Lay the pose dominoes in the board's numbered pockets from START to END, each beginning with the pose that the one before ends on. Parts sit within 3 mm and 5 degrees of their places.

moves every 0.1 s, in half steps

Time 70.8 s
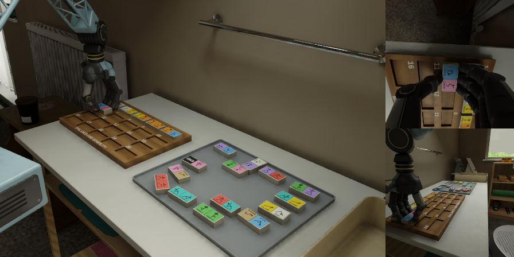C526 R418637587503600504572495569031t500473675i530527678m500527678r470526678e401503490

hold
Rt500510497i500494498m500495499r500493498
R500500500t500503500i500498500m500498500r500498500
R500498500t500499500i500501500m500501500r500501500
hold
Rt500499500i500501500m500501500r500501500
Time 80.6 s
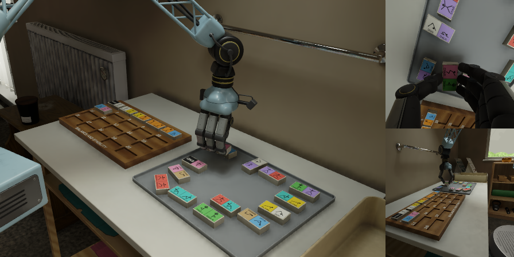C526 R521629499498600496459495409031t500473675i530526678m500527677r470527678e435489477

R412496572496422504500
R410500572496422504500
R410500574496422502500
R412500570498422502500
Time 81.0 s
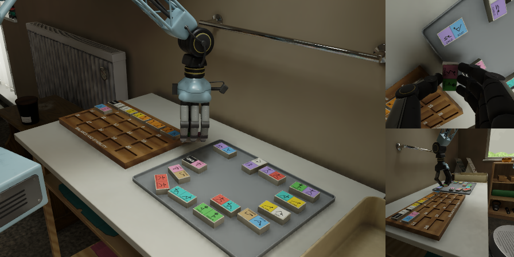C526 R502628515500600492516492402031t500473675i530526678m500527677r470527678e424485478

R410500570498422502500
R412500570496422502500
R410498572496422500500
R410498572498422498500
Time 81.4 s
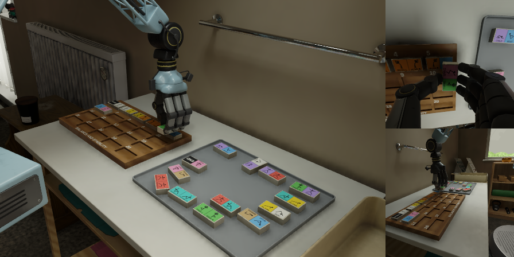C526 R483628530505599489568489428031t500473675i530526678m500527677r470527678e415484478

R410500570498422498500e450500506
R412500570498424498500
R412500570498424498500
R412500570498422498500
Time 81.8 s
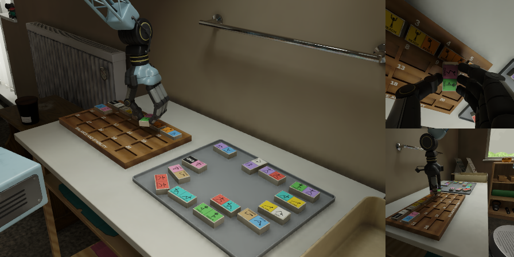C526 R464628545512599492596486477031t500473675i530526678m500527677r470527678e405484479

R410502570498422498500
R410508570500422496500
R413508568502422496500
R421508562502428498500
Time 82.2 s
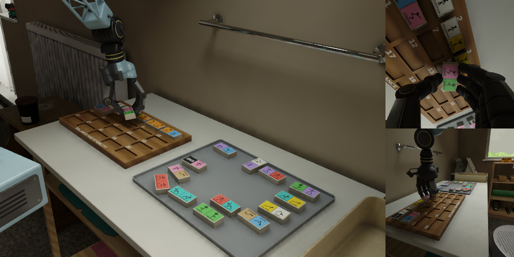C526 R445630561518598500592483535031t500473675i530526678m500527677r470527678e398485480

R431508555500440498500
R450510540500456498500
R467508524502472500500
R485504511502484500500
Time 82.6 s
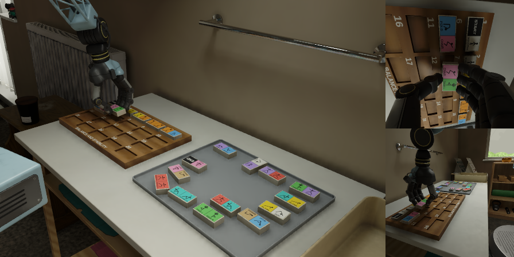C526 R434631570519598506575482564031t500473675i530526678m500527677r470527678e396488482

R496500506
R496500502502498500500
hold
hold
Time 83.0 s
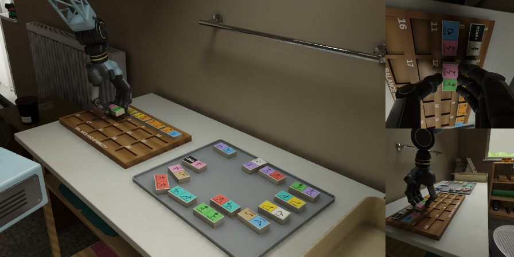C526 R432632571518598508571481567031t500473675i530526678m500527677r470527678e396488482

hold
hold
R502502498
R502506498498500500500
R500510500
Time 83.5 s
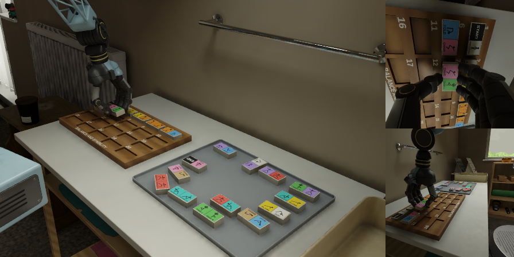C526 R433632571518598507572482567031t500473675i530526678m500527677r470527678e396488482

R500512500
R500512498
R500510498
R500510500
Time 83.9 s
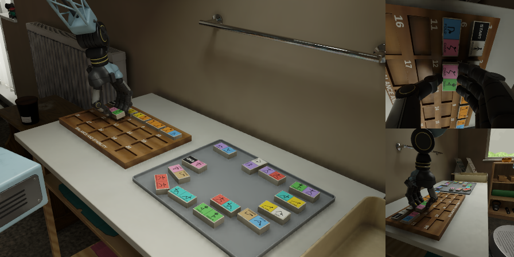C526 R433635571518598507572482567031t500473675i530526678m500527677r470527678e396490483

R496508502
R492504502500500502500
R496502502498500510500
R504504502497500516500
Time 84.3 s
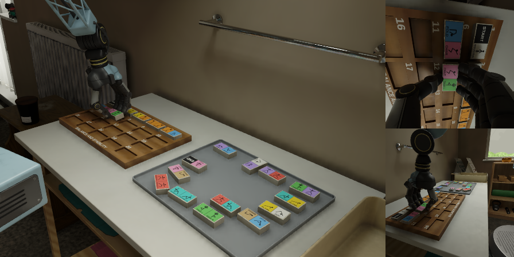C526 R431636571516599506572484568031t500473675i530527678m500527677r470527678e398491483

R508506500495500520500
R506504500495500518500
R504502500497500512500
hold
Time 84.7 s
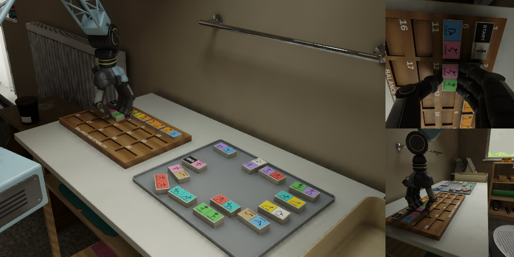C526 R433637571504600503573495568031t500473675i530527678m500527677r470527678e409492484

hold
Rt500513496i500492498m500492498r500492498
Rt500504499i500497500m500497500r500497500
R500498500t500499500i500501500m500501500r500501500
hold
Ri500501500m500501500r500501500
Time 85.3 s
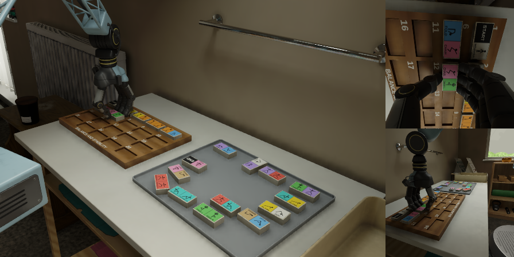C526 R433637571504600503573495568034t500471675i530528678m500528678r470528678e409492484

Rt500499500i500501500m500501500r500501500
Ri500502500m500502500r500502500
Rt500498500
Rr500501500
